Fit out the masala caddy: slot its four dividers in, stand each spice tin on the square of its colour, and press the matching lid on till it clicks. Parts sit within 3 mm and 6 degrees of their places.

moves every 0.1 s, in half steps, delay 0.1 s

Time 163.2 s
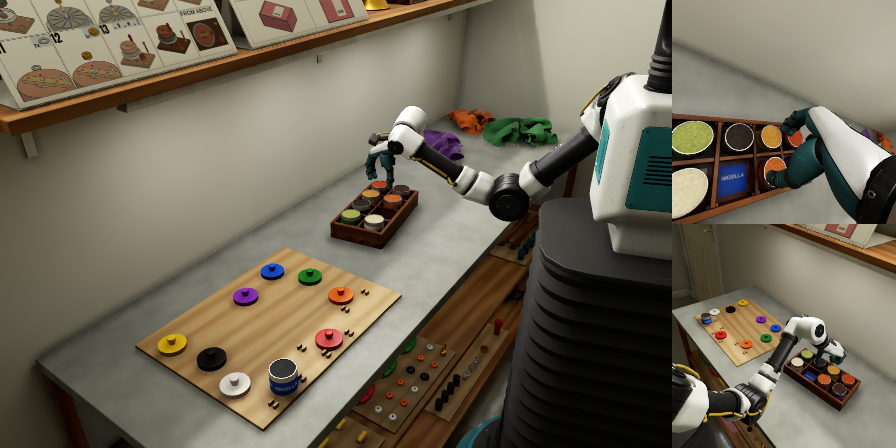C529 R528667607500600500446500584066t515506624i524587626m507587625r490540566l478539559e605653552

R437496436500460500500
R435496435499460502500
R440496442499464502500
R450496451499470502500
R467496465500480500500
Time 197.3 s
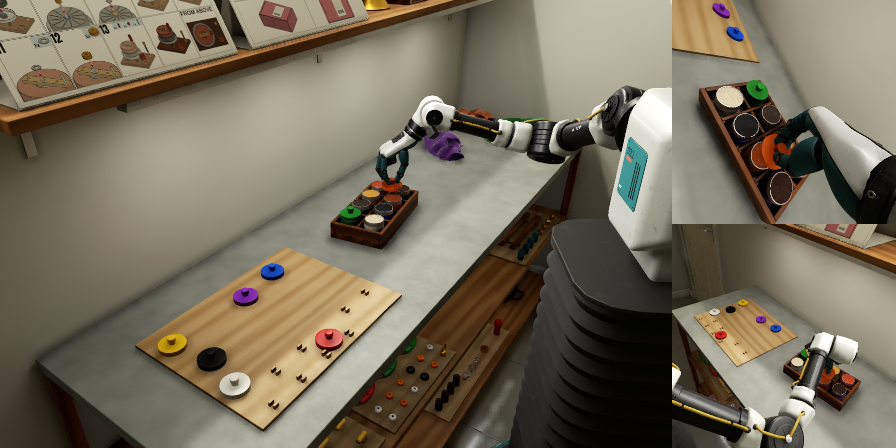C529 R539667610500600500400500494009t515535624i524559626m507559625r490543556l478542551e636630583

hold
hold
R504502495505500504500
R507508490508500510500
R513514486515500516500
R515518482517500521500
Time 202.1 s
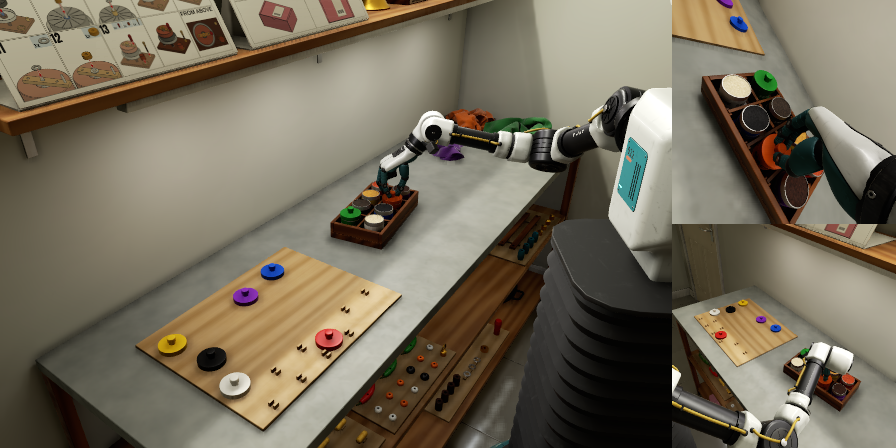C529 R539677609499600500400499494009t516534624i525558625m507558625r490543556l478542551e637634580

R501488498t500497500i500503500m500503500
R502472496t500496500i500505500m500505500
R498454495t500492499i500510499m500510499r500498504l500498504
R480446482t500494500i499508500m500507500r500499504l500499503
R456450467500498500500i499504500r500498507l501498506
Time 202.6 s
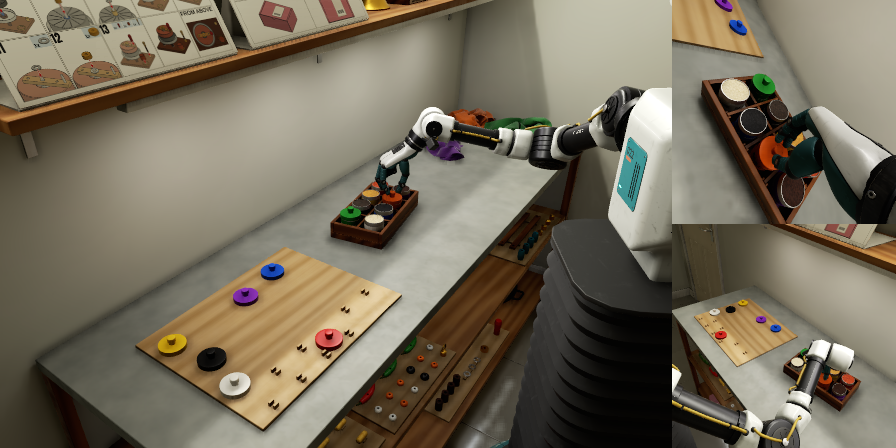C529 R539673609500600500400500494020t516529624i525564625m507564625r490543556l478541551e637632581

R431466449500496500500r500500504l501500503
R419482441r500500504l500500503
R414494437500496500500t500501500r500500502l500500502
R418496439r500500502
R432496447
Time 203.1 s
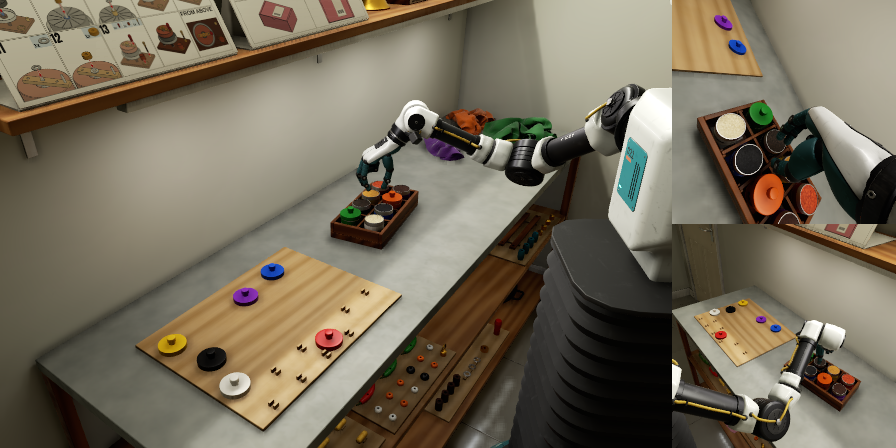C529 R524666598500600499400500492028t515525624i524568625m507569625r490541564l478540557e618639570

R450496460502498501500r500499501l501500501
R475496478r500499501
R492496490
Rr500500501l500499501
R501496498500500500500
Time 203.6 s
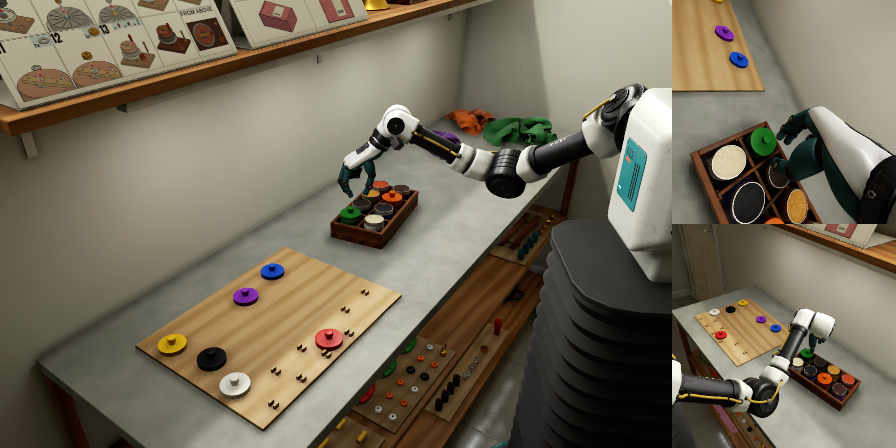C529 R513666590500600500400500491028t515526624i524568625m507569625r490540565l479540559e606641561

hold
hold
B502501504
B508502517
B517504534
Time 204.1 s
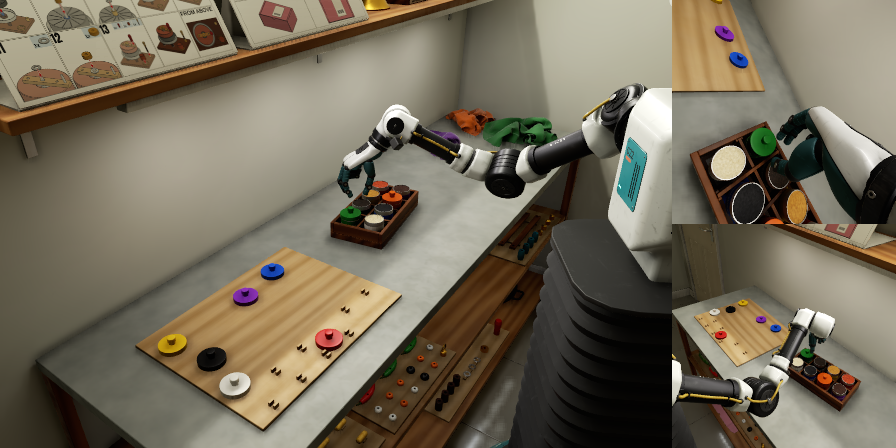C529 R512666590500600500400500490028t515526624i524568625m507569625r490540566l479539560e605641560

B525506550
B530508561
B533509568
B532509567
B529508561
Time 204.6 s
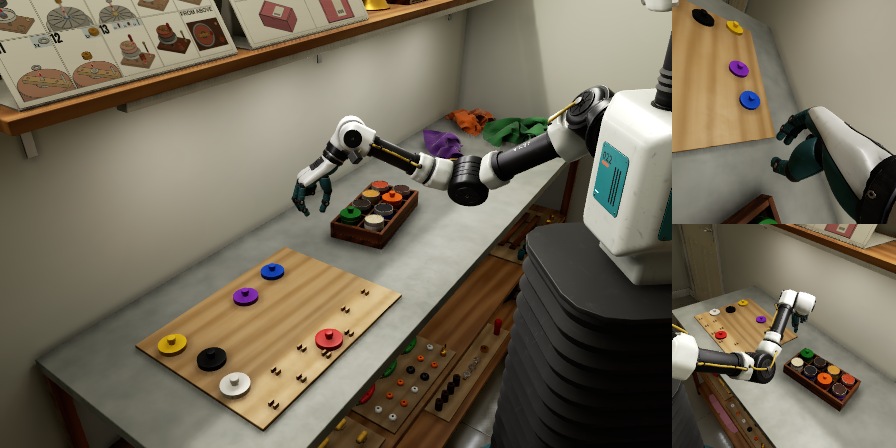C529 R479667561500600500404500473027t515526624i524568625m507568625r490540566l479539560e575641549

B523506548
B516504532
B507502514
hold
hold
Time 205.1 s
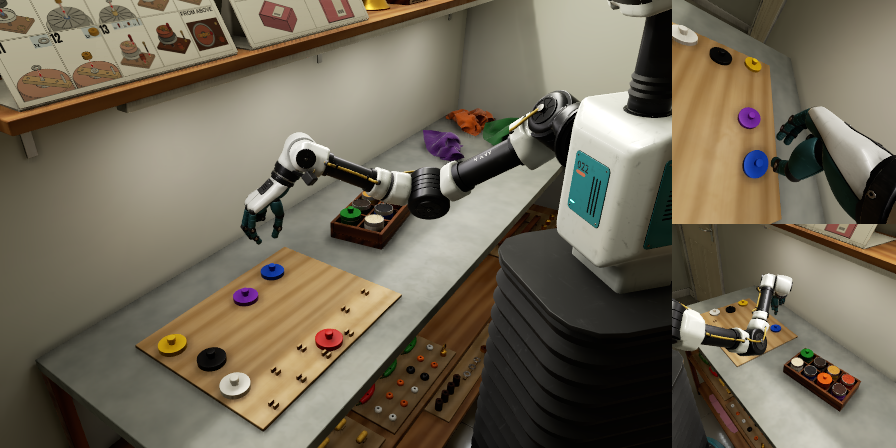C529 R456667533500600500409500458027t515526624i524568625m507569625r490540566l479539560e554641536

hold
hold
hold
hold
hold
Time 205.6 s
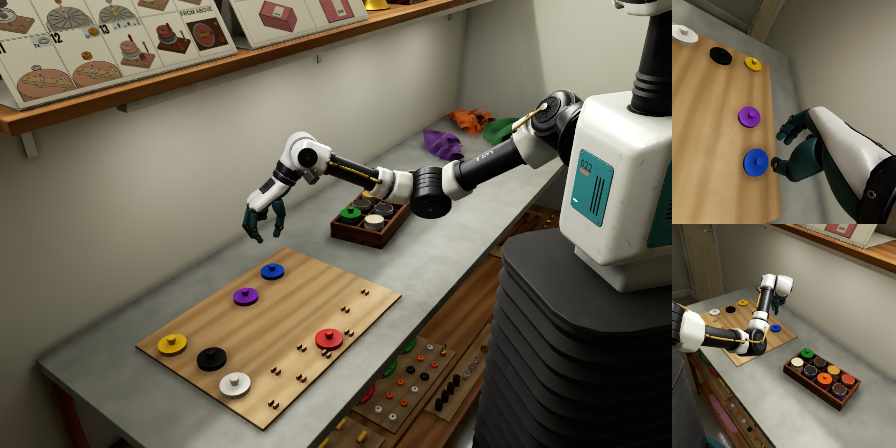C529 R456666533500600500409500459027t515526624i524568625m507568625r490540566l479539560e553641536

hold
hold
hold
hold
hold
hold
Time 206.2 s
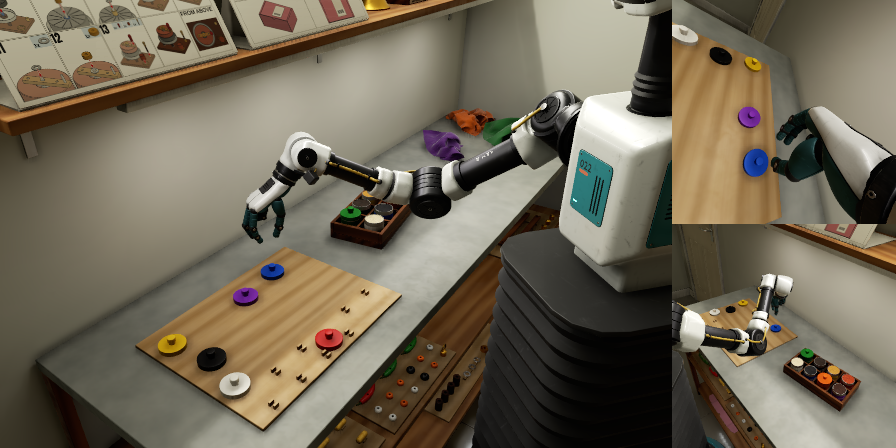C529 R456666534500600500409500459027t515526624i524568625m507568625r490540566l479539560e553641536

R505518502
R507542508
R508574510
R506586507
R505586502
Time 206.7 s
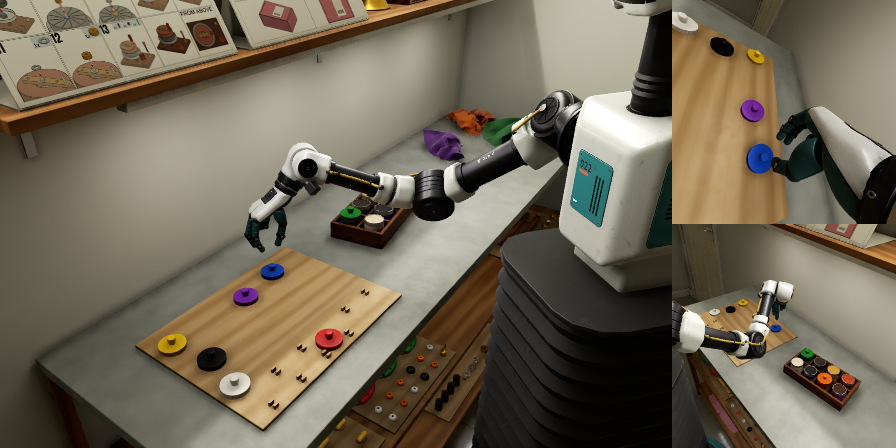C529 R457676535500600500409500459027t515526624i524568625m507568625r490540566l479539560e555643536

R504566500
R503542499
R503524499
R501508498
R503500499
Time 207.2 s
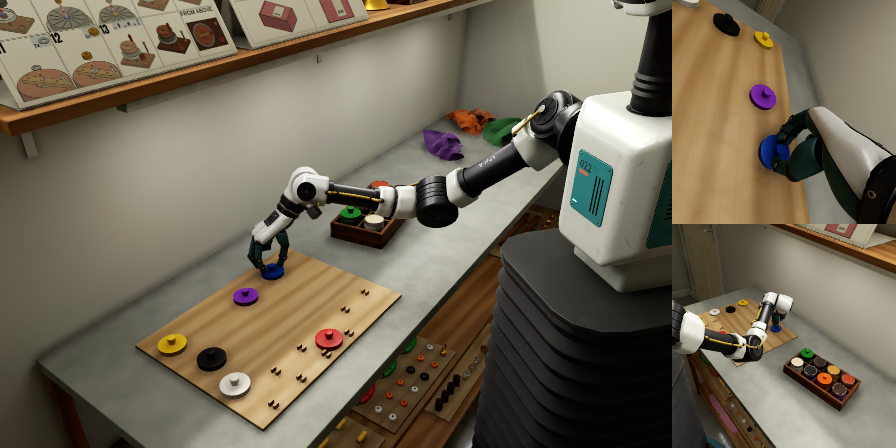C529 R457689535500600500409500459027t515526624i524568625m507568625r490540566l479539560e557646534

hold
R503496499
hold
Rt500505500i500495500m500495500
hold
Ri500495500m500494500
Rt500504500i500495500m500494500
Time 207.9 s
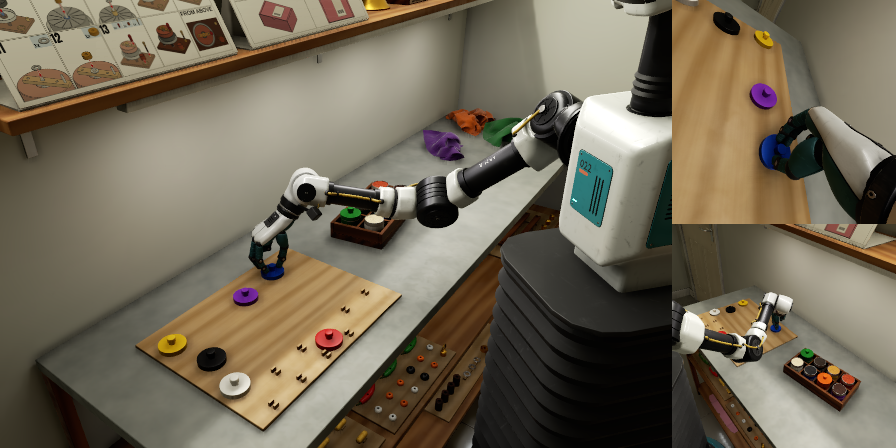C529 R457690535500600500409500459019t516530624i524564625m507564626r490540566l479539560e557646533

Rt499504500i500495500m500494500
Rt499504500i500495500m500494500
Rt500499500i500494500m500499500
Rt501505498i499498499m499497498
Rt502514496i499495498m499494497r500500497l500501498
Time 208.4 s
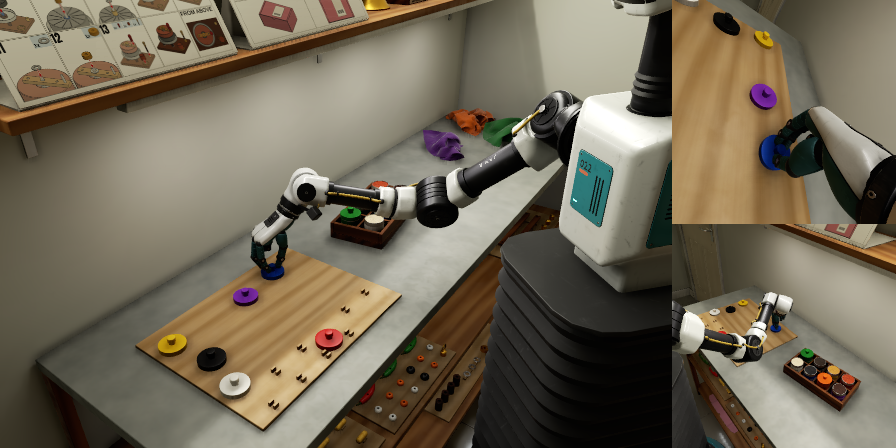C529 R457690535500600500409500459013t515531625i524558626m507559626r490540566l479539560e557646533

Rt502521493i498494497m499492496l501500497
R503486499t501516495m500494497r500500497l501501497
R503468499m500493497r500500497l501501497
R504442500i499492497r500500497
R505416498r500500497l500500498
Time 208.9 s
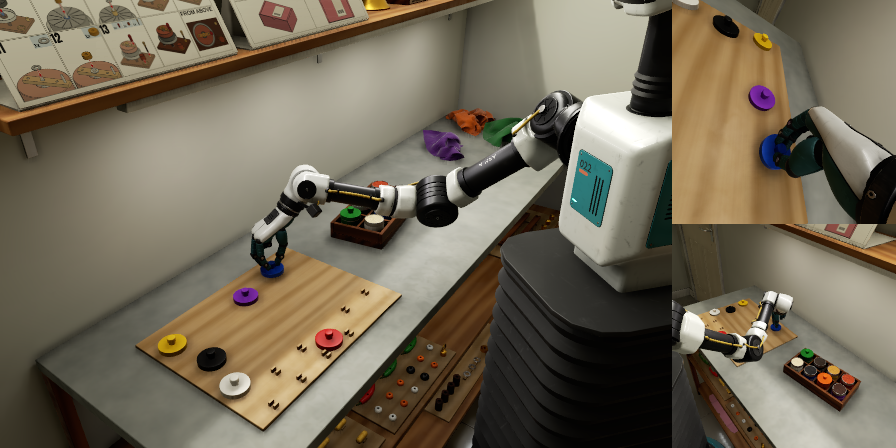C529 R457687535500600500409500459010t515534624i524559625m506558625r490540562l479540556e557645534

R518404499r500500497l500500498
R533404504500496500500
R550426507500492500500t501516495m499492497r500501497l500501498
R554454507500490500500t501518494i498491497m499491496l500501498
R544480505t502520493m499490496
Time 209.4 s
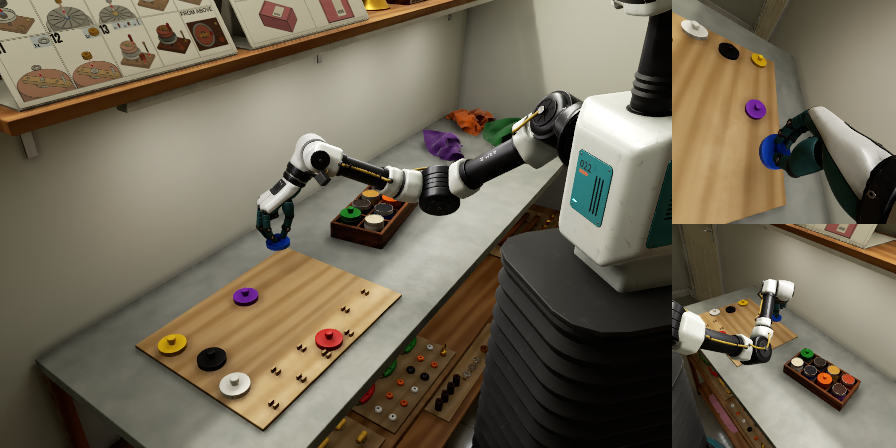C529 R464668537499600500410499456009t515534624i524558625m506558625r490541558l479541553e560643542

R524492500499496497500t502521492i497490496m500490495r499501499l500501499
Ri497489496l500501499
Rr499501499
hold
B500500499
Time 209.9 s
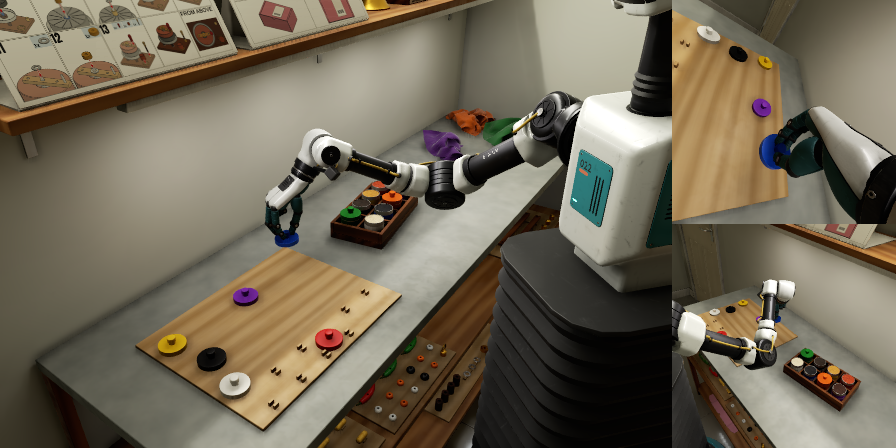C529 R468667537500600500411500454009t515534624i524559625m506558625r490542556l478542551e564642548

B498500492
B494500478
B489501461
B484501446
B481502435
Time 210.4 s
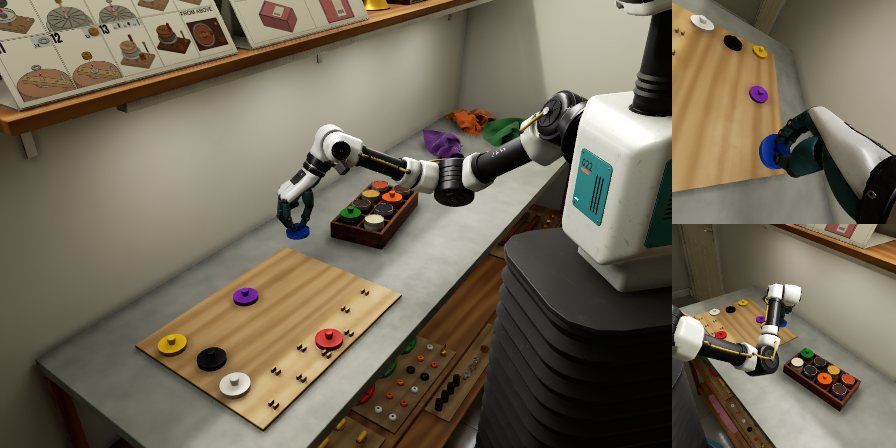C529 R477667549501600500408501461009t515535624i524559625m506558625r490542556l478542551e572642552

B480502430
B479502428
B480502430
B482502436
B485502446
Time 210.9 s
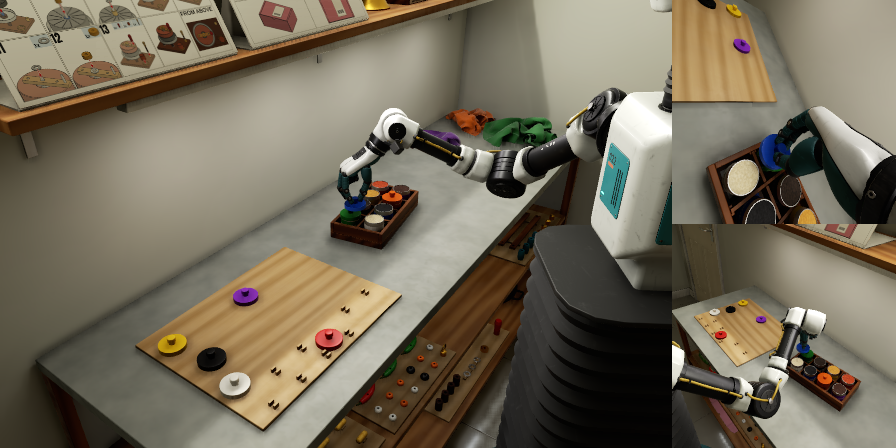C529 R515666584500600500401500485009t515535624i524559625m506558625r490542556l478542551e606642562

R499496497502500501500 B489501460
B493500475
hold
hold
hold
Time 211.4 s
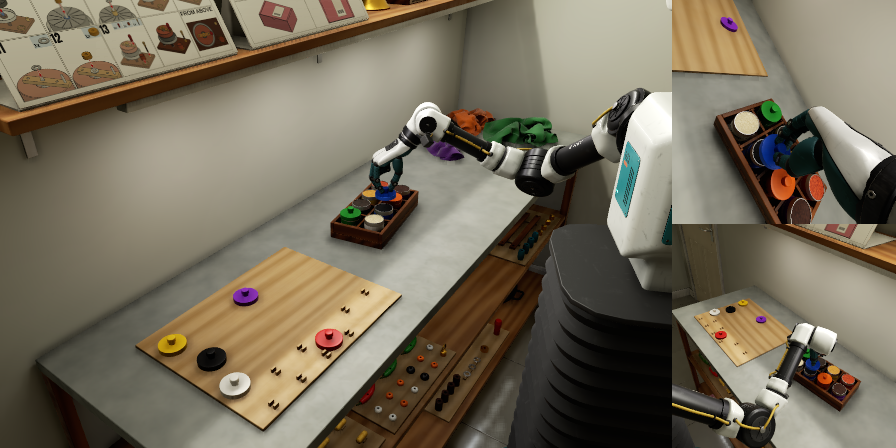C529 R532666595499600500400499495009t515535624i524559625m506558625r490542556l478542551e625642564

hold
hold
hold
hold
hold
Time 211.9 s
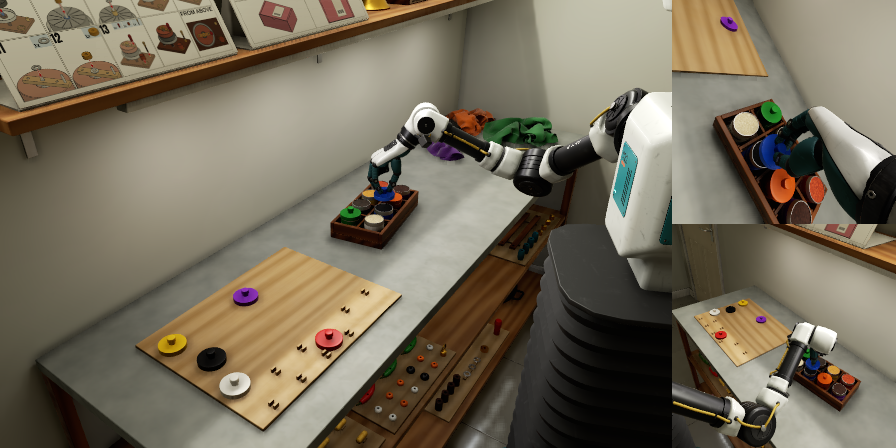C529 R532666594500600500400500495009t515535624i524559625m506558625r490542556l478542551e624642564

R501498498
hold
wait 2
R504502495505500504500
R506508492510500511500
R510516487516500518500t501520493i498488495m499491496r500501500
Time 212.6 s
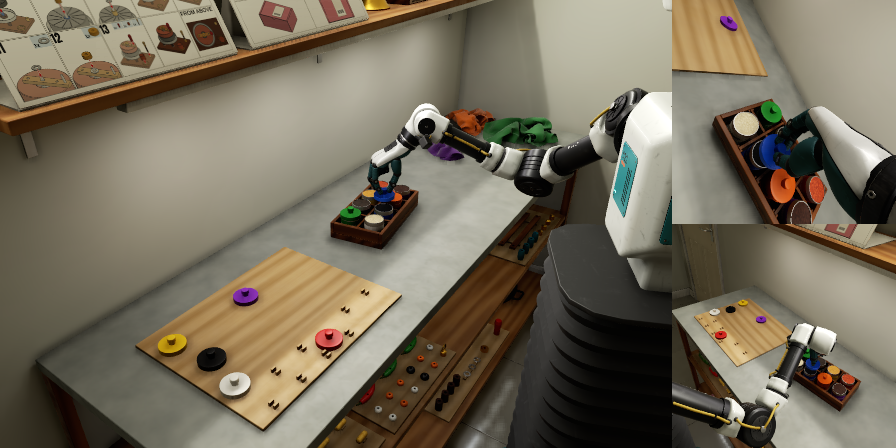C529 R532667594498600502400499495009t515535624i524559625m506558625r490542556l478542551e625642564

R512520483519500522500
R512520483517498521500
R508516486512498517500
R503514493507500510500
R502516496503500503500
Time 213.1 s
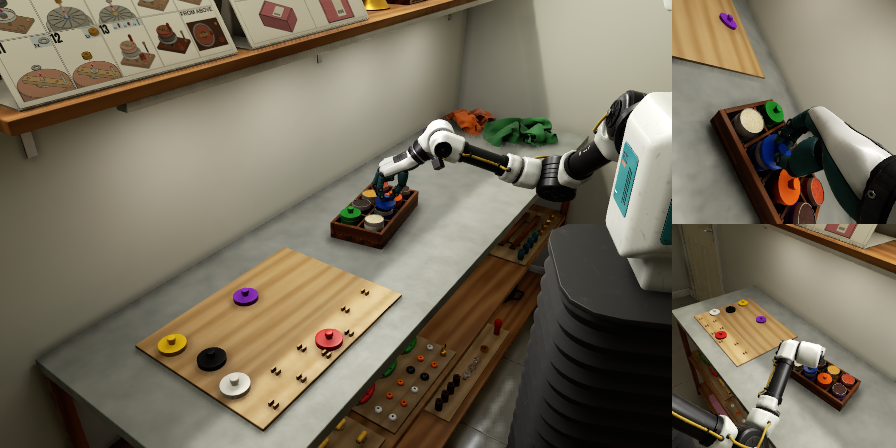C529 R533672592483598514401484493008t514534624i524558625m505558625r490543556l478542551e638646563

R497514501499500497500
R493508506496500494500
R488502508491500487500
R489502506485500480500
R491504505483500479500
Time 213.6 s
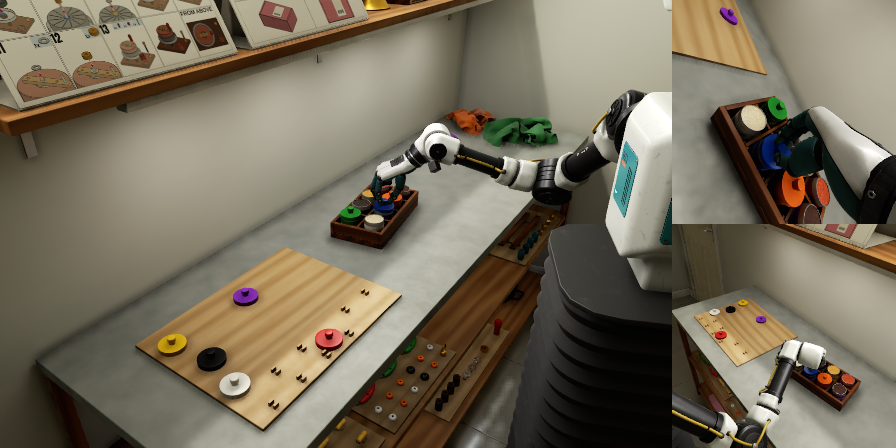C529 R532675593488599510401489494008t514534624i524558625m505558625r490543556l478542551e635648562

R495506502484500482500t504520493
R498510499490500489500
R502514496
R504520495
R503528497
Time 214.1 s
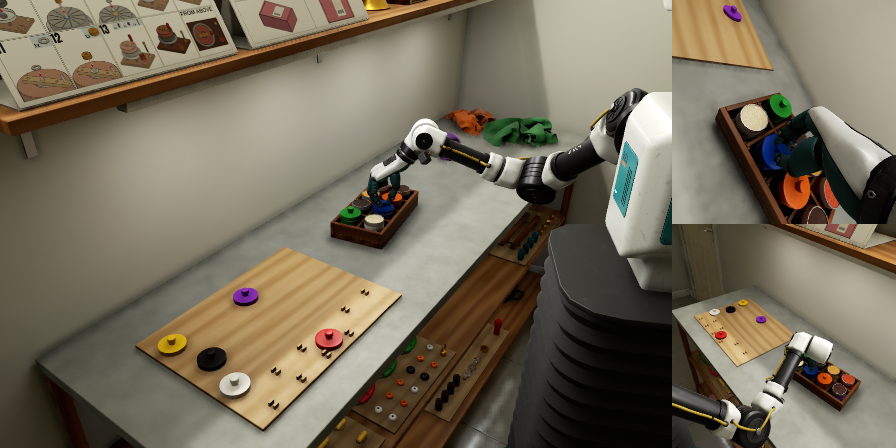C529 R531677594498600502400498494008t514534624i524558625m505557625r490543556l478542551e625646561

R502532496
R502538496t503520492i497490496m500490495
hold
R502536496
R501524498
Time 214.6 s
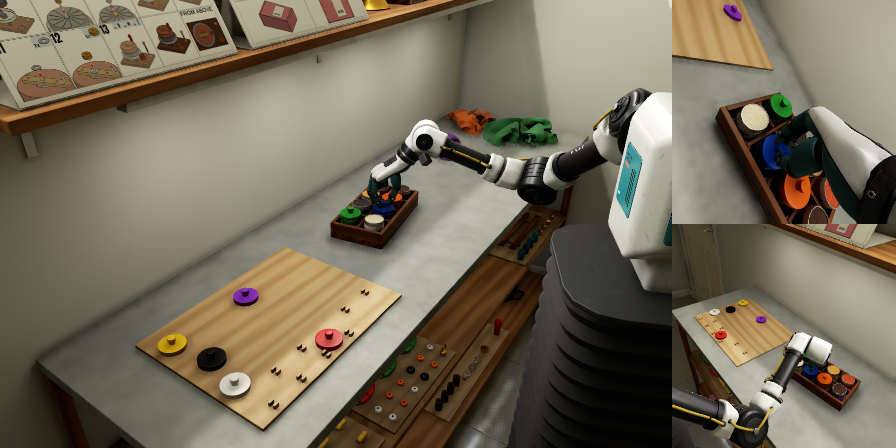C529 R531677594498600502400498494008t514534623i524558625m505558625r490543556l478542551e625646560

R503510497
R503492497
R502476496
R502466496
R502464496
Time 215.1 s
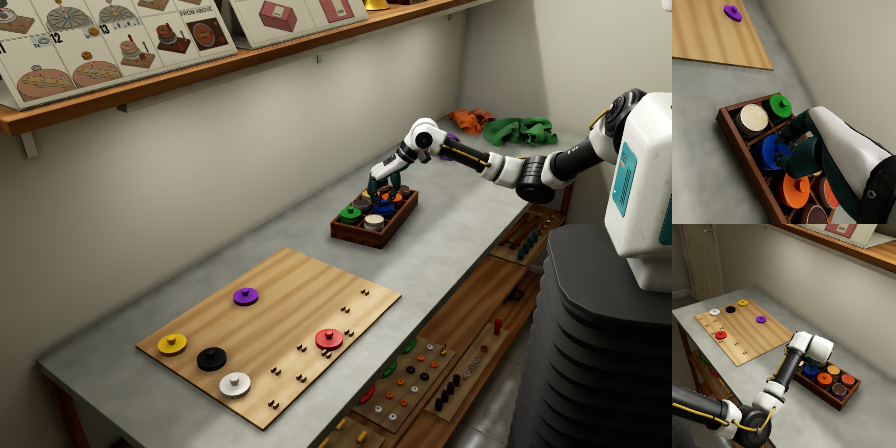C529 R531676594499600501400499494009t514534623i523558625m505557625r490543556l478542551e625646561

R502474495
R502484496
hold
hold
hold
hold
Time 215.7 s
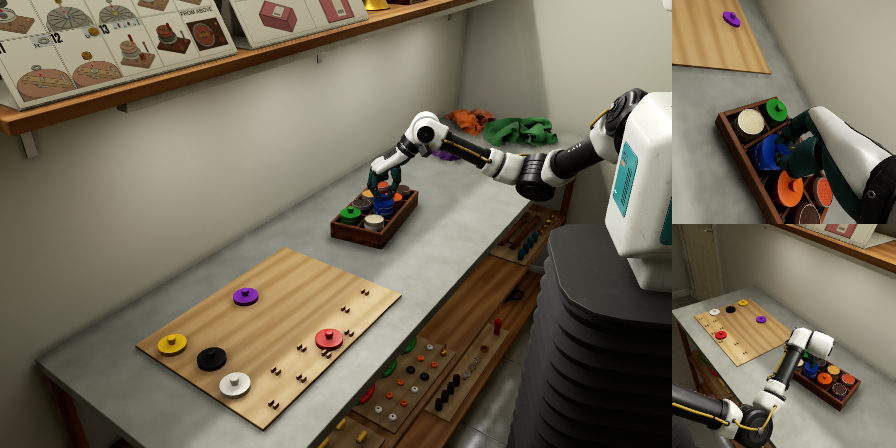C529 R531672594499600501400499494009t514534623i523558625m505557625r490543556l478542551e625644562

R501510498
R501526498
R501530498
R502520496
R502506496
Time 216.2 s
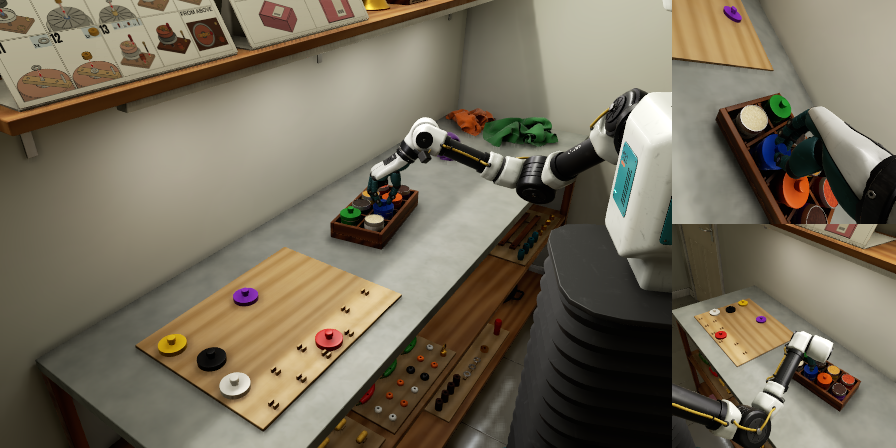C529 R531676594499600501400499494009t514534623i523558625m505557625r490543556l478542551e625646561

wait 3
Rt501510497i499495498m500495498
R501494498t501500500i500499500m500499500
R501492498t500498500i500502500m500502500
R501488498t500496500i500504500m500504500
R502470496t500493500i500508500m500510500r500499502l500499501
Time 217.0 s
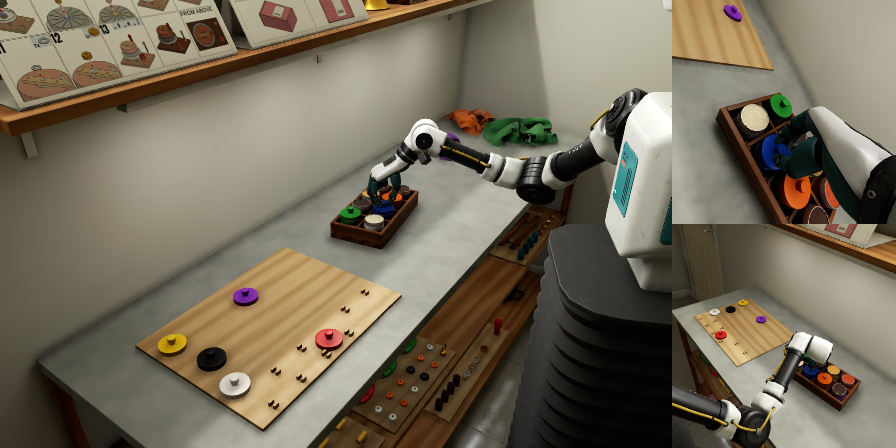C529 R531677594499600501400499494012t514532624i524559625m505558625r490543556l478542551e625646561

R499452493t500493500i500508500m500510500r500498504l501498505
R479444478500504500500t501496500m501506500r500499503l500499503
R461450460499508497500i500502500r500499506l501499505
R452468450499508497500l501499504
R457482454499506497500r500499505l501499504
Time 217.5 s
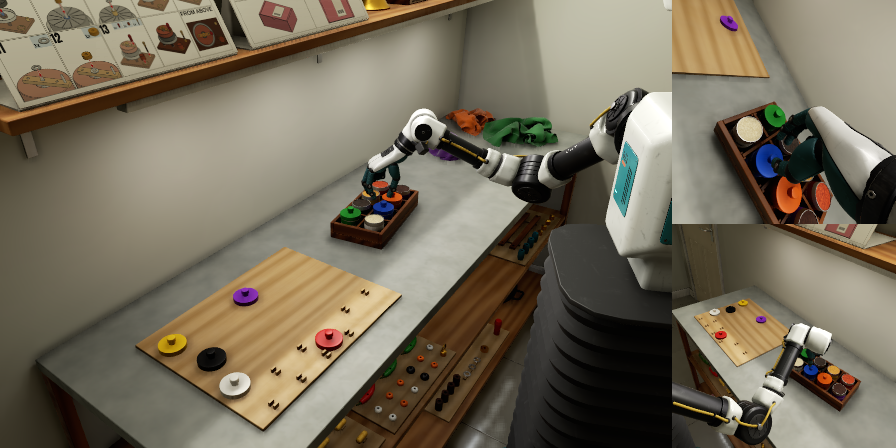C529 R528668590499600501400499497028t515525624i524568625m506568625r490541561l478540555e620645560

R474494471498504499500r500500502
Rr500500502l500500501
Rl500500501
hold
hold
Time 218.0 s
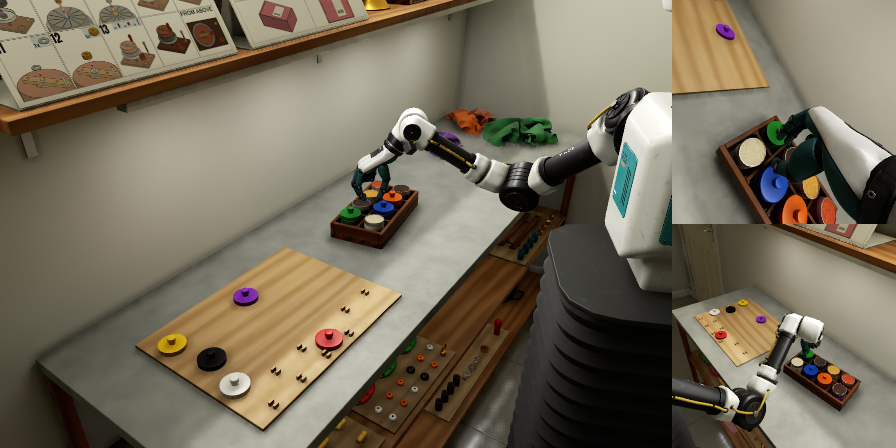C529 R522666584500600500400500500028t515525624i524568625m506568625r490541566l479539559e613647554

B502501504
B509504515
B519509531
B528514547
B535519560
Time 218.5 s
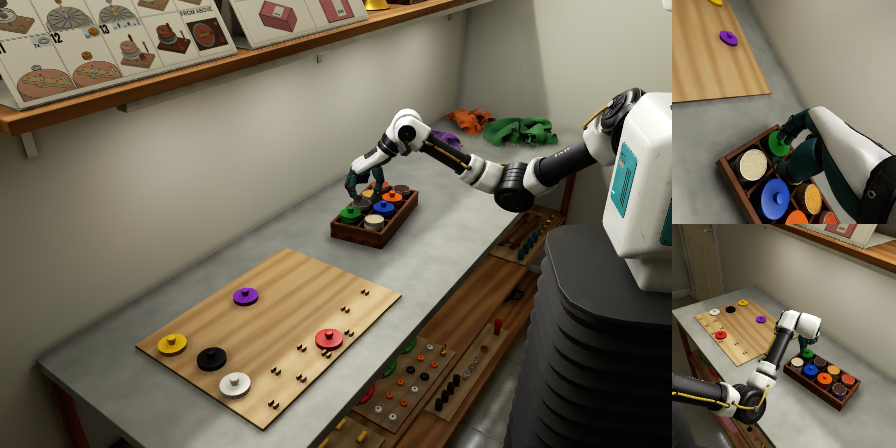C529 R515666579499600500400499496028t515525624i524568625m506568625r490541566l479539560e605647552

B540521568
B542522571
R504496500 B542522571
B538521566
B533518557
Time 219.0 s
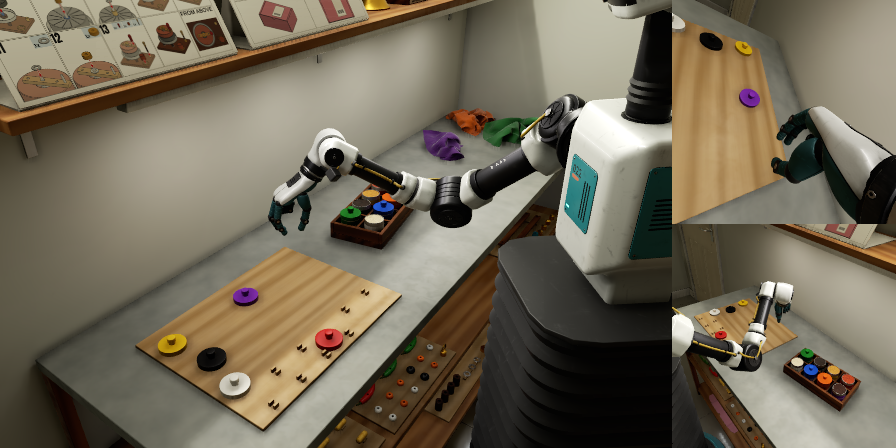C529 R466667537500600500404500472028t515525624i524568625m506568625r490541566l479539560e562647533

B526514546
B517508530
B507503513
hold
hold
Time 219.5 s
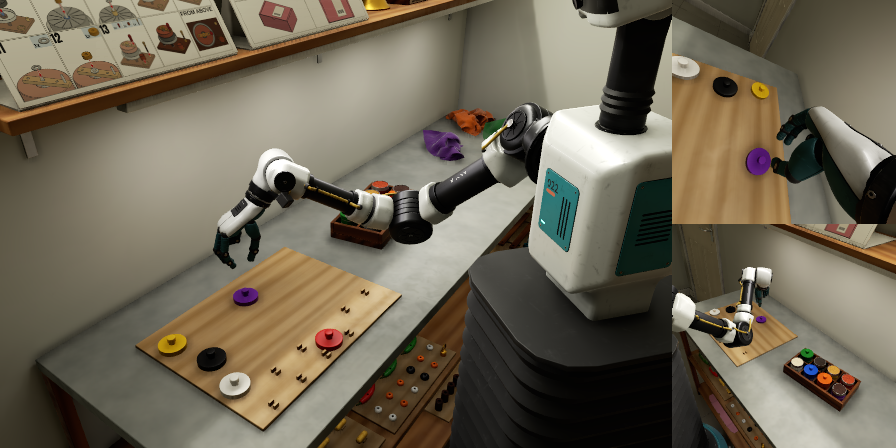C529 R444667508500600500409501459028t515525624i524568625m506568625r490541566l479539560e541647518

hold
hold
hold
hold
hold
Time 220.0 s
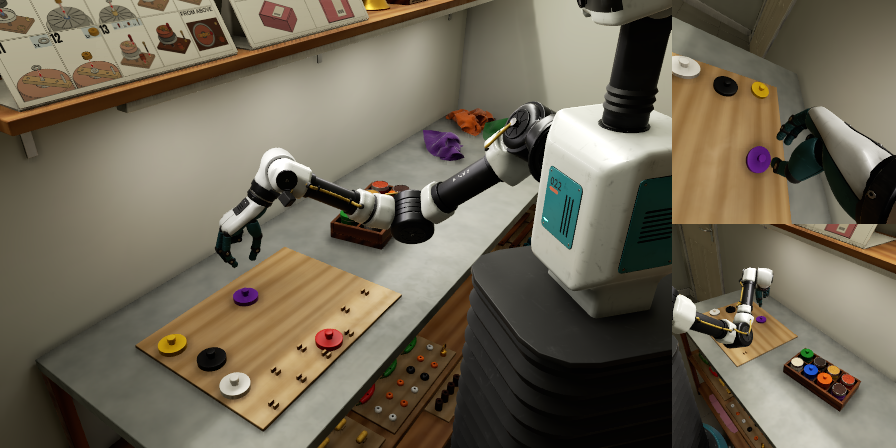C529 R445667508500600500409500459028t515525624i524568625m506568625r490541566l479539560e541647518

hold
hold
hold
hold
hold
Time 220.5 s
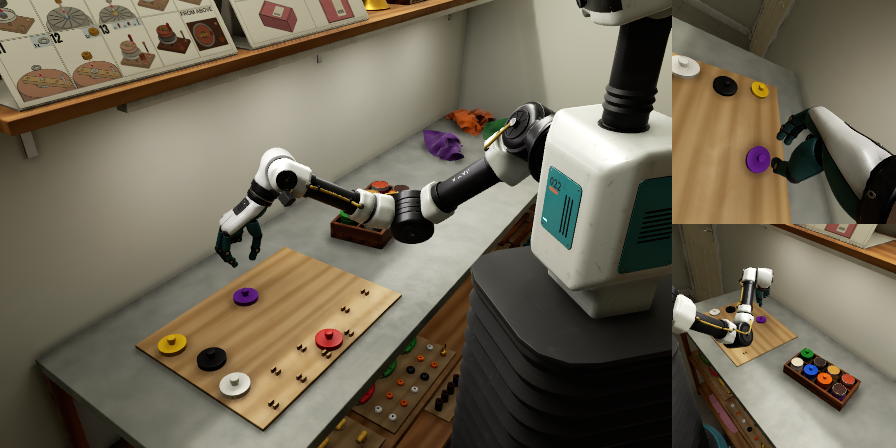C529 R445666509500600500409500459028t515525624i524568625m506568625r490541566l479539560e541647518

hold
hold
R501518503
R497542507
R497574507
R496586505
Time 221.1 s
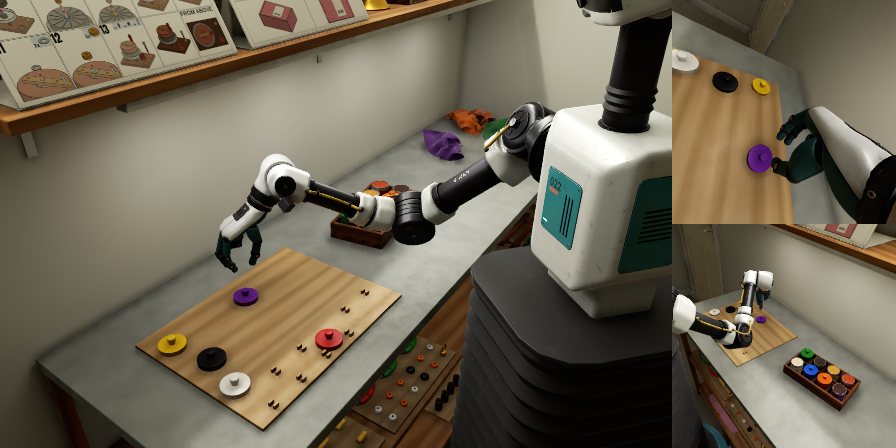C529 R445672509500600500409500459028t515525624i524568625m506568625r490541566l479539560e541647517

R499586502
R503566499
R503542499
R503526499
R503510499
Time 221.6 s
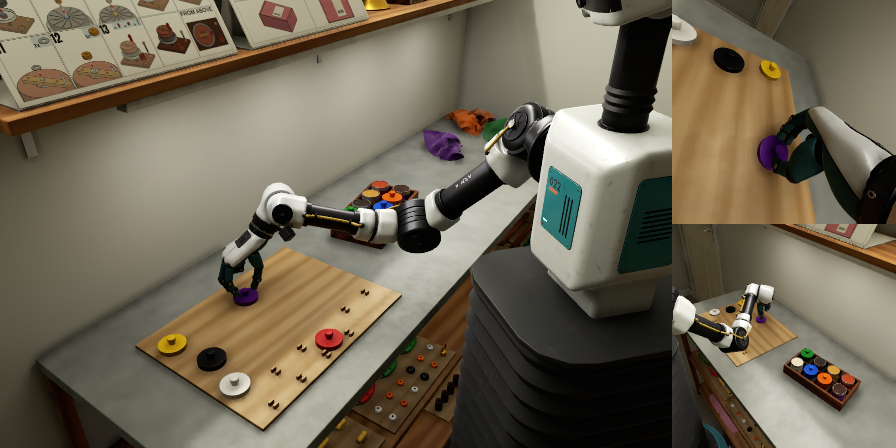C529 R444688510500600500409500459028t515525624i524568625m506568625r490541566l479539560e544651515

hold
hold
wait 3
R501494498
hold
hold
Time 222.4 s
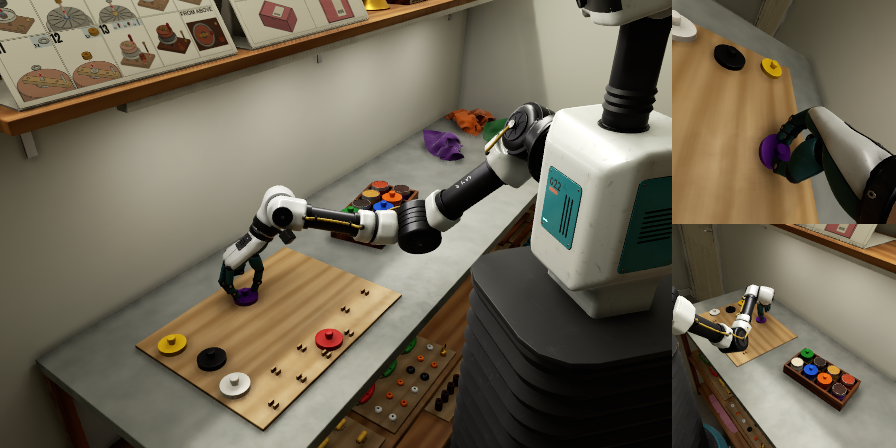C529 R444690510500600500409500459028t515525624i524568625m506568625r490541566l479539560e544651514

hold
Rt500503500i500496500m500495500
hold
Ri500496500
Rt500503500i500496500m500495500
Ri500496500
Ri500496500m500495500
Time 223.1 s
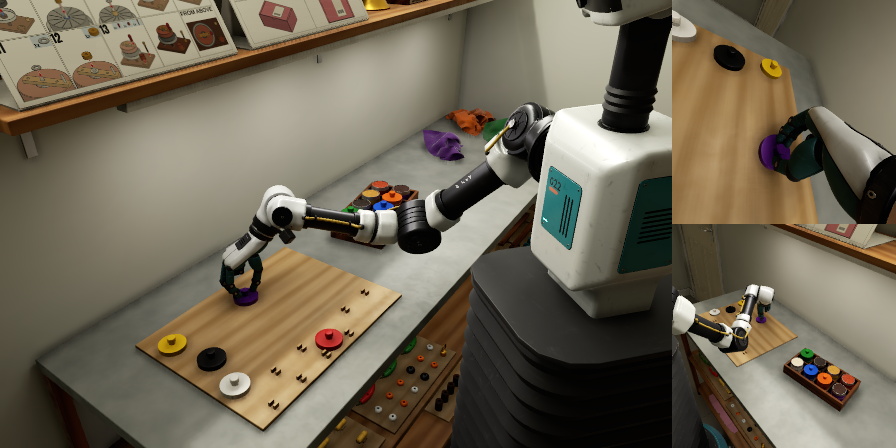C529 R444689510500600500409500459020t515528624i524563625m506563625r490541566l479539560e544651514

Rt500503500i500496500m500495500
Ri500496500m500495500
Rt500501500i500495500m500495500
Ri499500500m500499500
Rt500509498i499497499m500497498r500500499l500500499
